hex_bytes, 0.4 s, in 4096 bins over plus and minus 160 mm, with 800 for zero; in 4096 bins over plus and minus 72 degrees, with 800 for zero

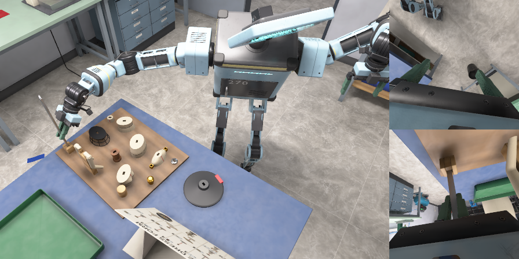R -584 970 789, -44 74 -51, 76 0 -66, 14. L 632 758 831, 0 100 0, 99 0 -11, 110. Base. Camera 1092, 0 76 65, 100 0 0

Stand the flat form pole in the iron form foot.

69B815681800800800FFF800800800800800800000800800800
